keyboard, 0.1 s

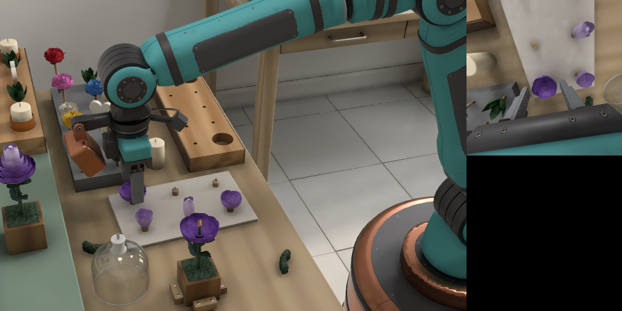R -145 785 974, 0 100 0, 36 0 -93, 60. Camera 835, 3 59 81, 100 -5 0

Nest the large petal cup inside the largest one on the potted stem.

> x3
